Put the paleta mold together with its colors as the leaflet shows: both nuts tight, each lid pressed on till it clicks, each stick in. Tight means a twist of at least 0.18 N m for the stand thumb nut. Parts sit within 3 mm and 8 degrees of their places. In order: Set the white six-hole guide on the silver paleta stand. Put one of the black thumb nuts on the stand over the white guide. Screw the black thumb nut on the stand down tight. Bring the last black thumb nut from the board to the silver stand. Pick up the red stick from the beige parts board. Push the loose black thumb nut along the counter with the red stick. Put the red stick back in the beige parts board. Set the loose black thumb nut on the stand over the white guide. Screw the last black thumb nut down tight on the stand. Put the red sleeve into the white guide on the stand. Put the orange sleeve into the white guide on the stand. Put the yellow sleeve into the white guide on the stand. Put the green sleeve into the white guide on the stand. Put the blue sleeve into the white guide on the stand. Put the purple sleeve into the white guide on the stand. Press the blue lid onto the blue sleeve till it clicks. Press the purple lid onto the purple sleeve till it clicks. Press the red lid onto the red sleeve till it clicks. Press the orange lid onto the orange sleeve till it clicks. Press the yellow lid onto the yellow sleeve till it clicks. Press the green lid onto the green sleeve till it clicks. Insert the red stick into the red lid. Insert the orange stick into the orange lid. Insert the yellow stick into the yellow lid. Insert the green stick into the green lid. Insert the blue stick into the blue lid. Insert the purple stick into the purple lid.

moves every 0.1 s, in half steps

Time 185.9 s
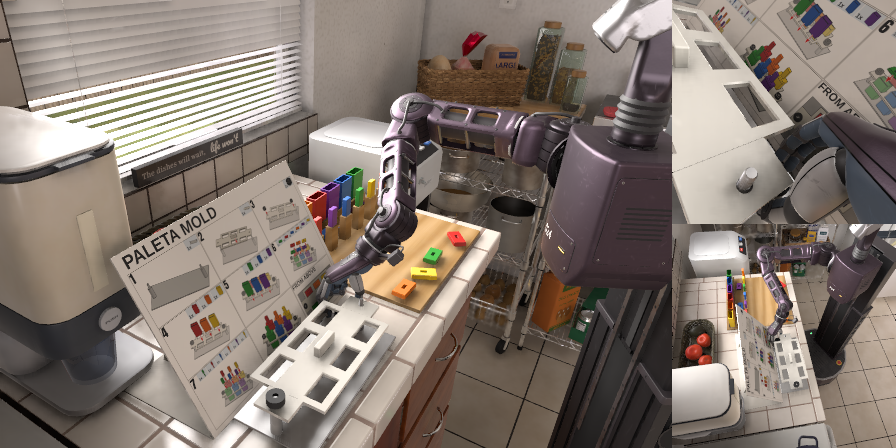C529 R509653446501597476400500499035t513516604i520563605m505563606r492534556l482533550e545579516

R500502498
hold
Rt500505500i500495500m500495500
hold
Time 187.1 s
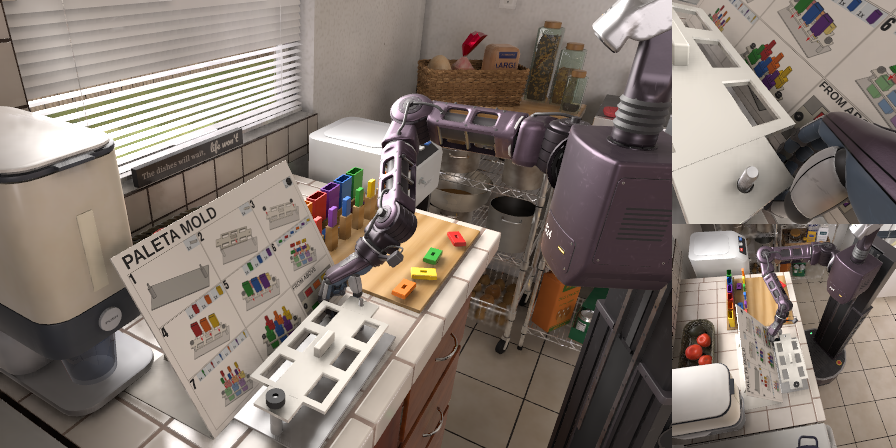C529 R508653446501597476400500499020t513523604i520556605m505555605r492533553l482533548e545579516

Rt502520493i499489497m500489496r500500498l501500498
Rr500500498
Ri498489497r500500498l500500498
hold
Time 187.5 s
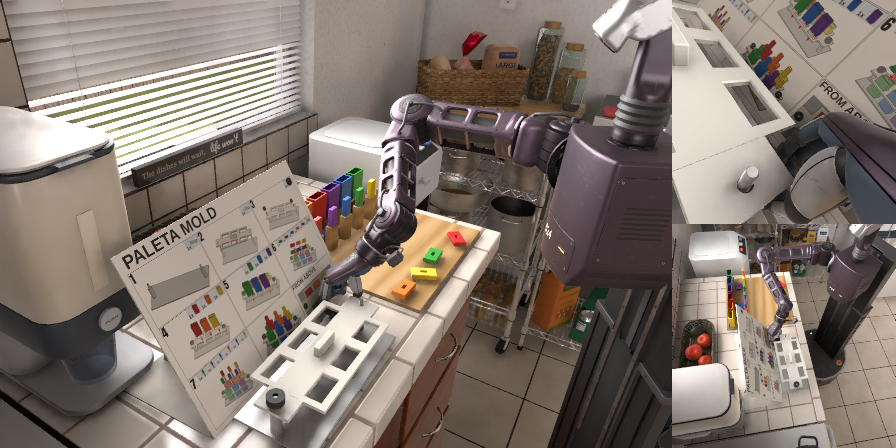C529 R508653446501597476400500499020t513523604i520556605m505555605r492533551l482533546e545579516

R502496499r500500498l500500498
R502492499
R505490503
R508488508r500501498l500501499
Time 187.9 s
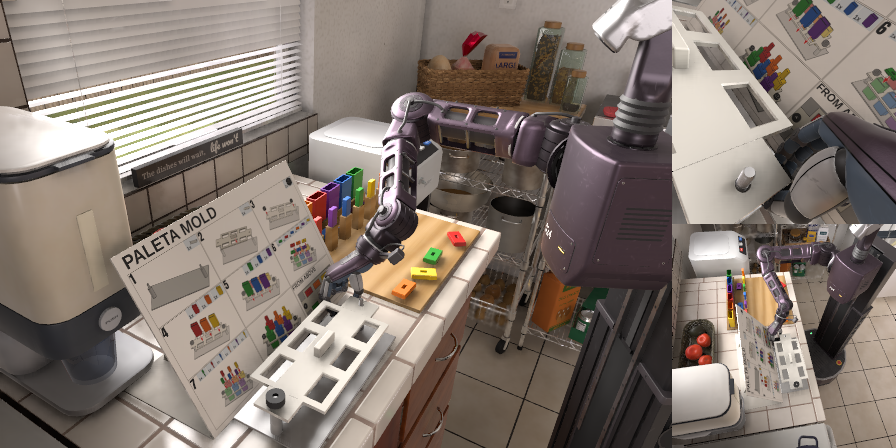C529 R509652447501597476400500499020t513523604i520556605m505555605r492533549l482533544e545578516

R511486515e510486517
R513484522
R516480525
R516476525
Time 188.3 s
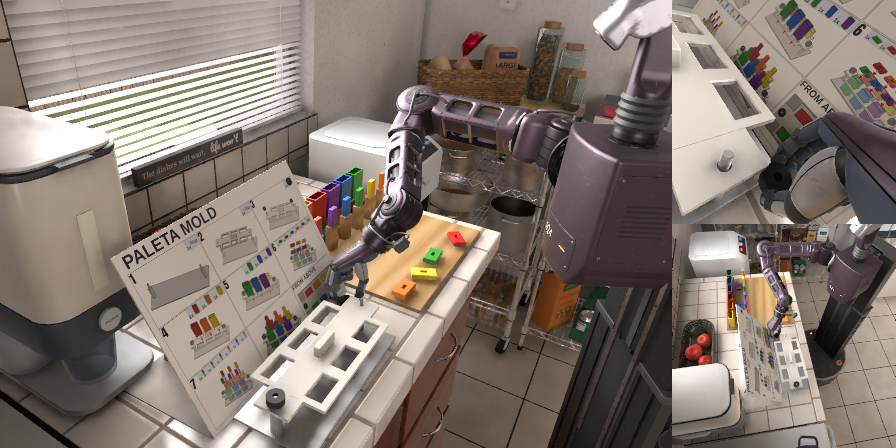C529 R512648451500597476400500499020t513523604i520556605m505555605r492534548l482534544e549576521

R514468520
R511462515
R508458508500498500500e516464512
R505458503500494500500
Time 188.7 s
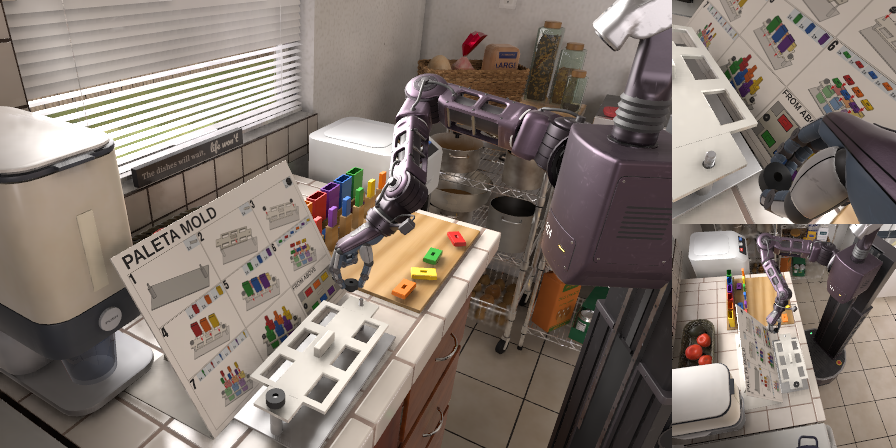C529 R513640455500597475400500498020t513523604i520556605m505555605r492534548l482534544e553570525

R503462497500486500500
R500472492500474500500
R500480490500466498500e514488512
R503486488500464498500e512492511
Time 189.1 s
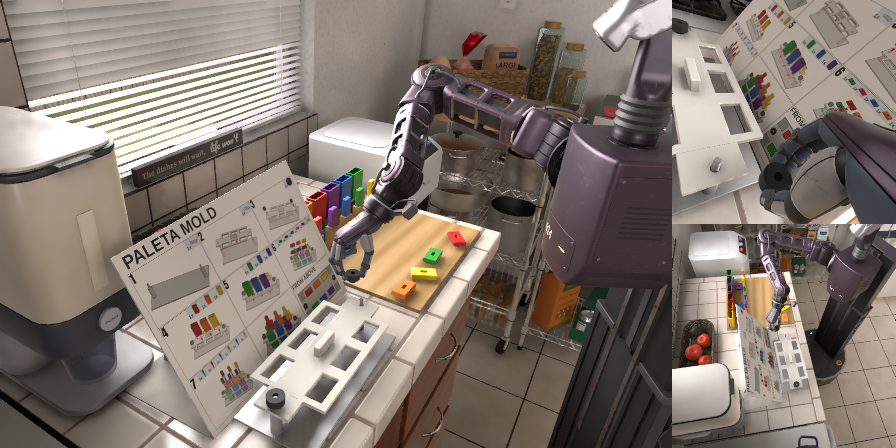C529 R514635453506597476402501479020t513523604i520556605m505555605r492534548l482534544e555565527

R503486488500462500500e509490506
R503488486500464500500e505490503
R504488484500464500500e502494500
R502490484500464500500e500494500
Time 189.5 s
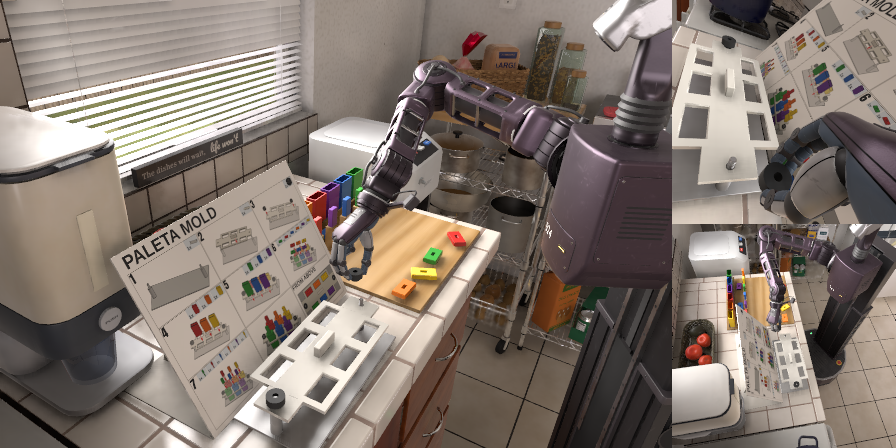C529 R514633451512597479411501455020t513523604i520556605m505555605r492534548l482534544e556564527

R501490486500464500500e497494495
R504490484500464500500e496492493
R504490484500462502500e494500492
R504492484500462502500e493514496
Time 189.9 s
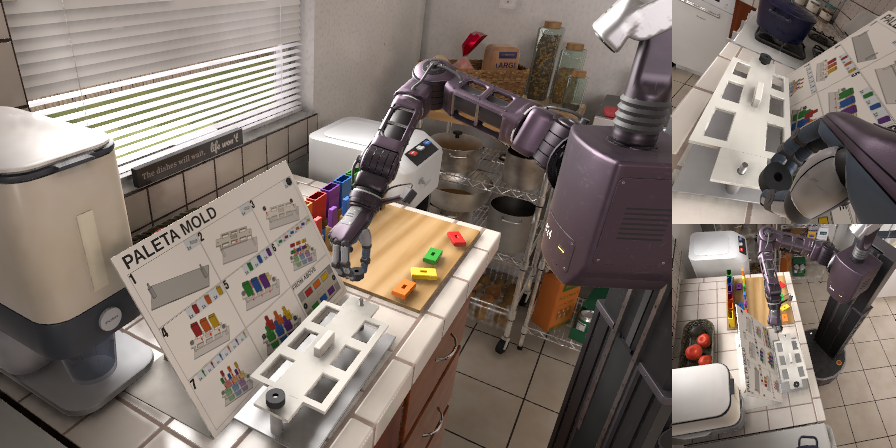C529 R515631448517597482426500433020t513523604i520556605m505555605r492534548l482534544e555562526

R504492484500464500500e492522498
R504492484500464500500e489522493
R504494483500462500500
R506494483500464500500
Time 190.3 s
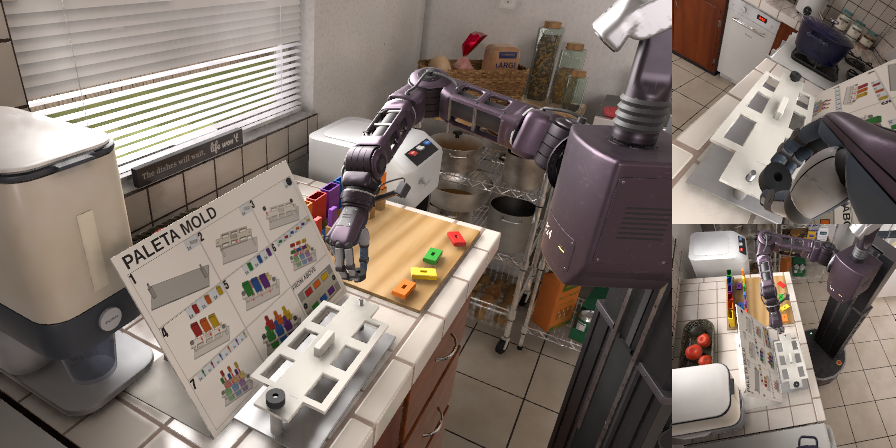C529 R515630446521597487445500416020t513523604i520556605m505555605r492534548l482534544e553567525

R507494481500464500500
R504494483500464500500
R504498483500462500500
R504500483500462502500
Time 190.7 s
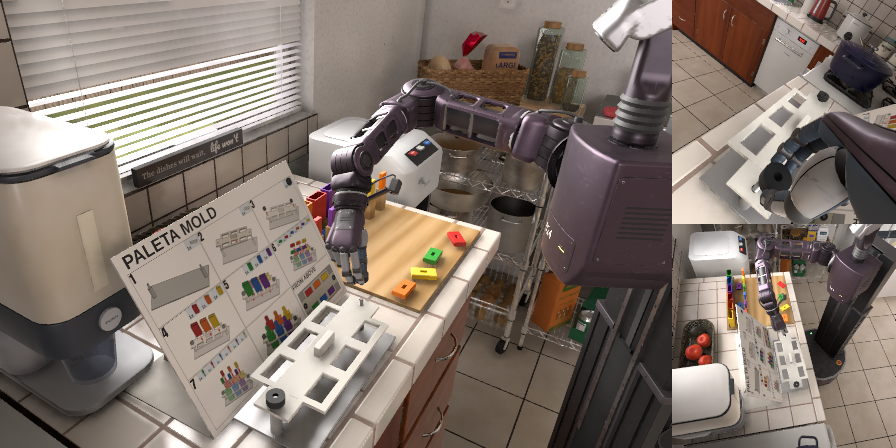C529 R516629443524597493469500405020t513523604i520556605m505555605r492534548l482534544e549571521

R506504483500464500500
R506508485500464500500t500520494r500501499l500501499e478516472
R503510486500464500500e479514470
R503512488500466500500
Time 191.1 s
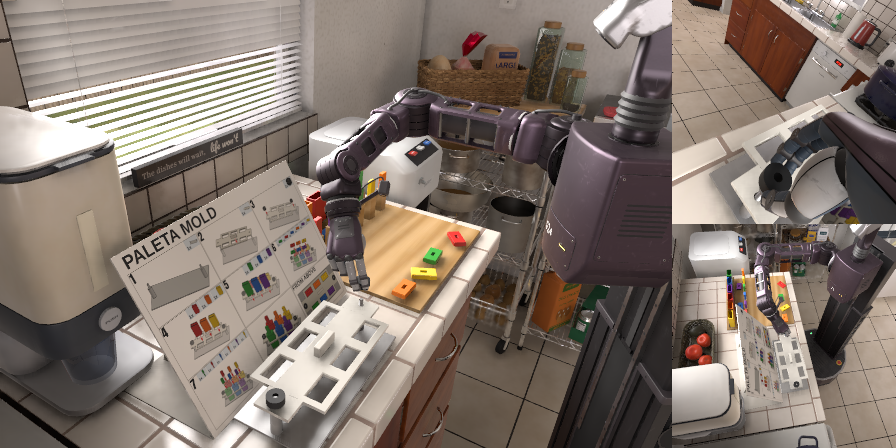C529 R517631440525597499494500400020t512522604i520556605m505555605r492535547l482535543e545575516

R504516491500470500500
R503518495500474500500t502521493r499501500
R503514497500484500500
R503508497
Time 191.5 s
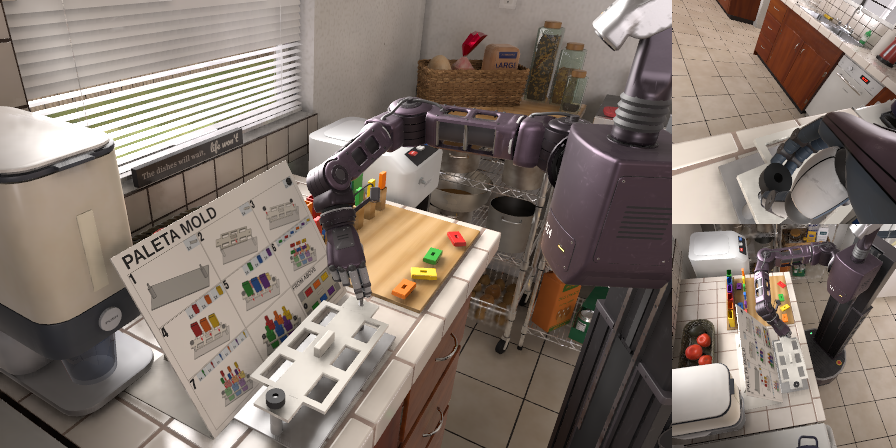C529 R517634439525597502510500400020t512522604i520555605m505555605r491536547l482535543e542579511

hold
R500500498501500502500
hold
hold
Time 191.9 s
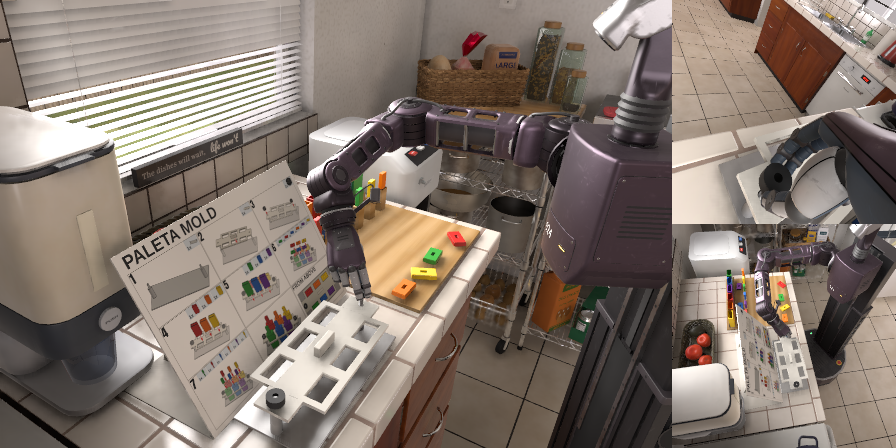C529 R517634439524597503510500401020t512522604i520556605m505555605r491536547l482535543e542579511

R502502499499500504500
R502504499500500506500
R502508499500500506500
R502508499
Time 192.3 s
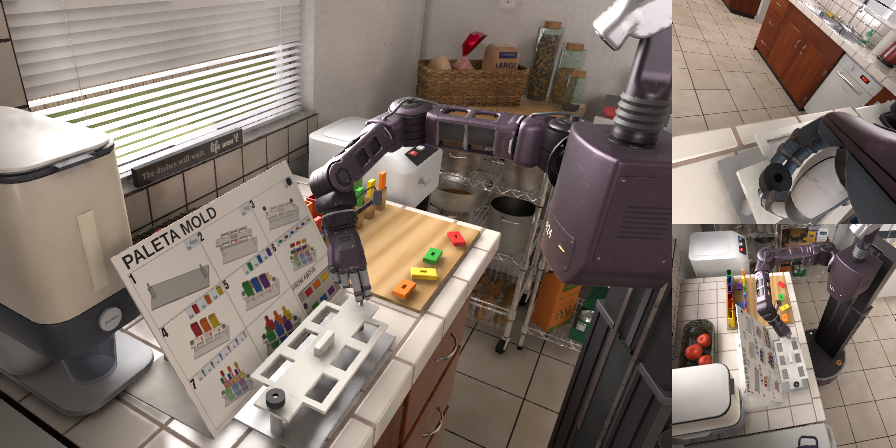C529 R517635440521598503510500401020t512522604i520556605m505555605r491536547l482535543e543579512

R502508499t503521493
R502508499
R500508498
R500508498
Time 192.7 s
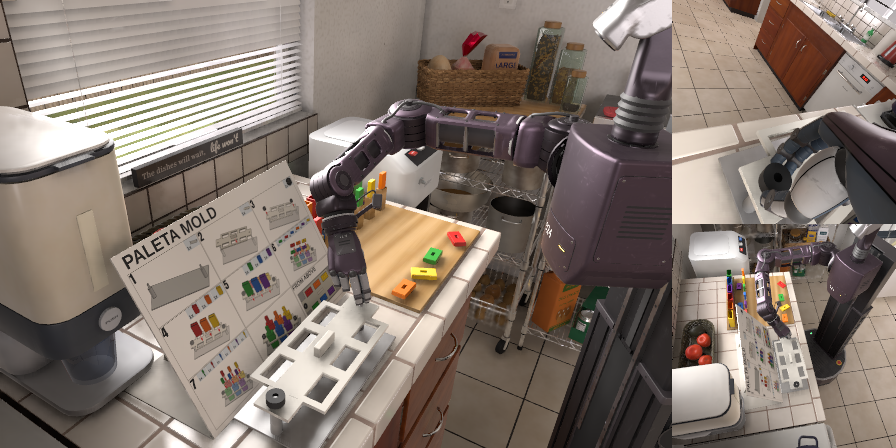C529 R517637440521598503510500401020t513522604i520556605m505555605r491536547l482535543e543580512

R502508499
R502506499
R502504499
R503504497
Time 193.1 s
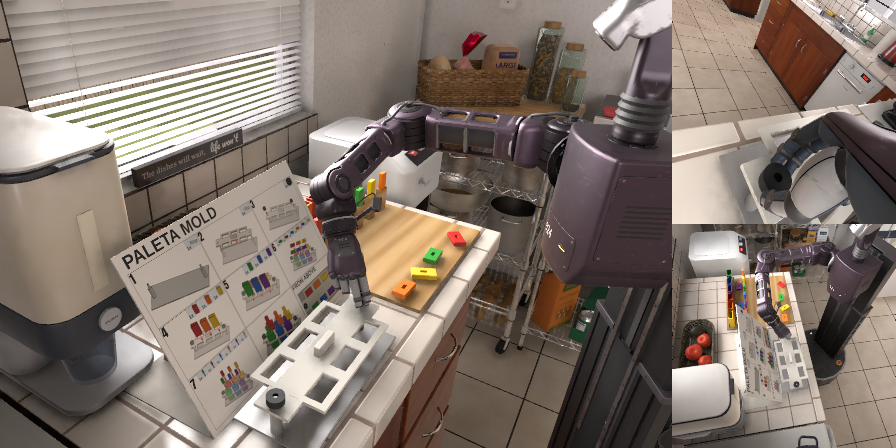C529 R517639440521598502510500401020t513522604i520556605m505555605r491536547l482535543e543581512

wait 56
Rt503521493
hold
hold
hold
hold
hold
hold
hold
hold
hold
hold
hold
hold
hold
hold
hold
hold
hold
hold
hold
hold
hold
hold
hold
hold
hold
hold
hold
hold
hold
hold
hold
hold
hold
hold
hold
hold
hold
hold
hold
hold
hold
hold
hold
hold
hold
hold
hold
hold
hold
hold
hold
R502500499500516500500
R502500499500532500500e510486519
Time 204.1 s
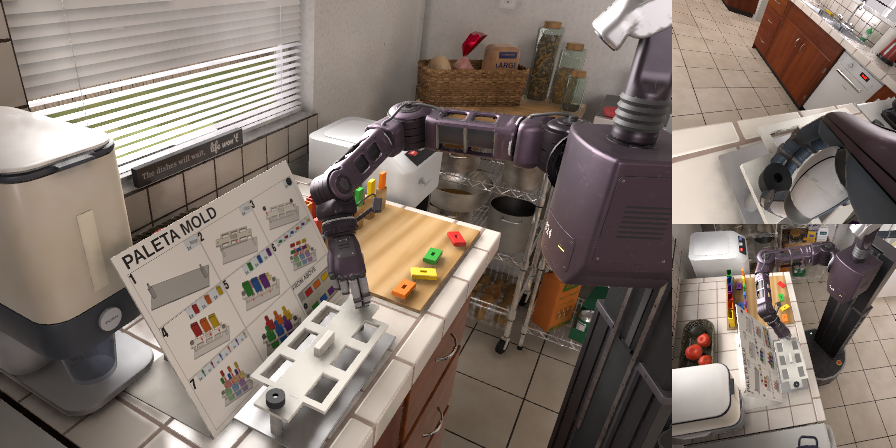C529 R517639440521598502506500400020t513522604i520555605m505554605r491536547l482535543e543581512

R502500500500538500500m499491497
R502500500500538500500
R502500499500540500500
R502500499500538500500t502516495i499492498m500493498
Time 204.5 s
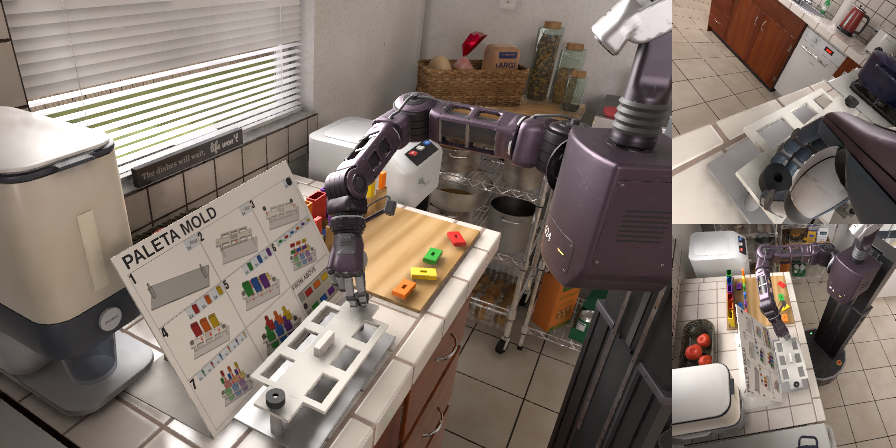C529 R517639440520598496479500402020t513522604i520555605m504554606r491536547l482535543e546577517

R502500499500524500500t501506499i500497499m500498499
Rt500499500i500501500m500501500
Rt500497500i500503500m500503500
Rt500495500i500505500m500505500
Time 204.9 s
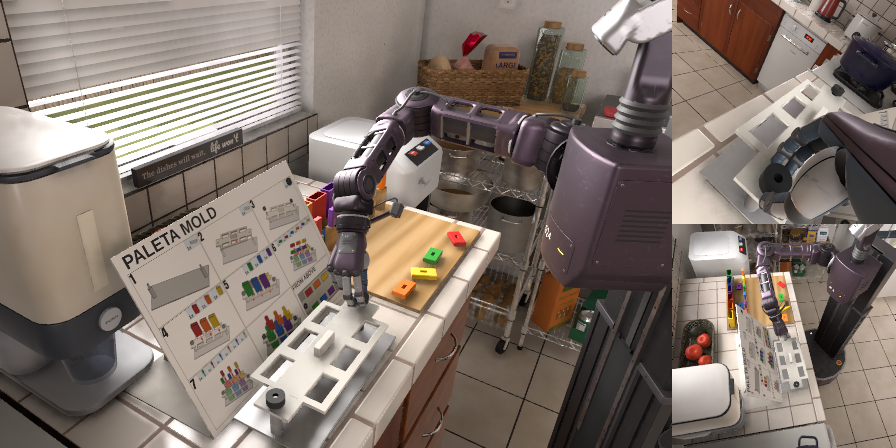C529 R517639440520598494469500405024t513520605i520557605m504556606r491536547l482535543e547575518

Rt500494500i500507500m501508500r500500501l500499503
Rt500496500i500505500m501506500r500498505l500499502
Ri500502500r500499504l501498505
Rl500499502
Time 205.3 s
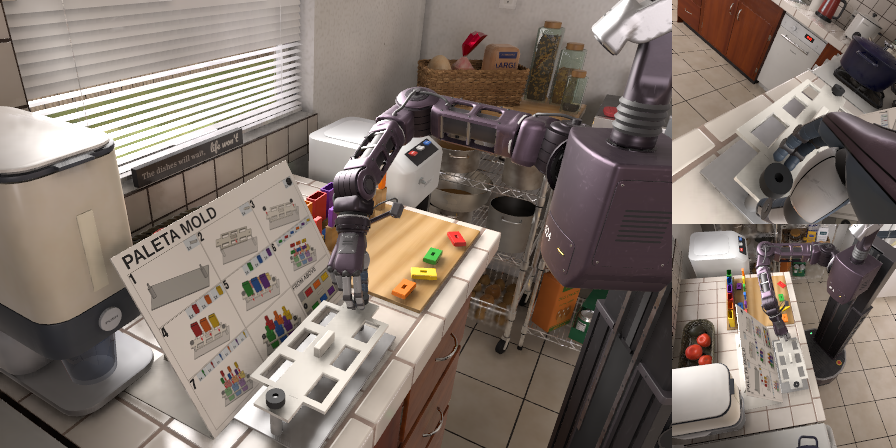C529 R517639440520598494469500405036t513515605i520563605m505564606r491534551l482534546e547576518

Rm500500499r500500502
R500498498501500502500t500501500l500500501
R503498497503500511500r500500502
R505500495507500522500e500466498
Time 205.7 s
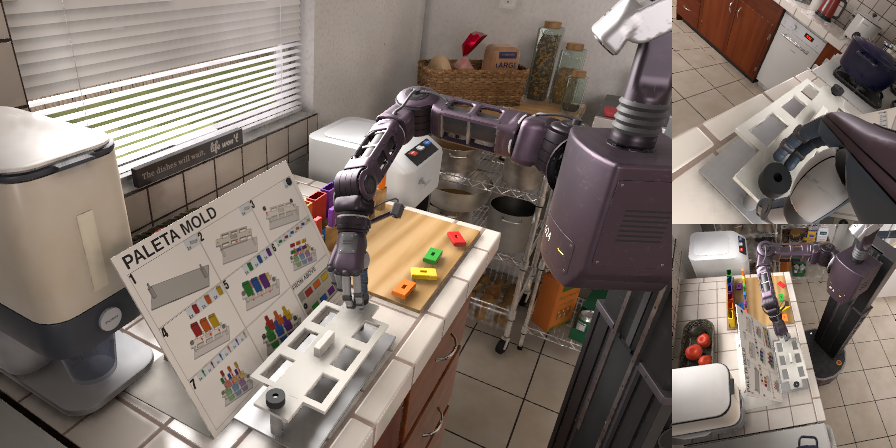C529 R517639440517598495469500405035t513516605i520563605m505563605r491534553l481533548e547575518

R507500496510500527500r500500502l501500501
R508498494508500525500l501500501
R505498495504500516500l500500501
R503498497502500507500r500500501l500500501
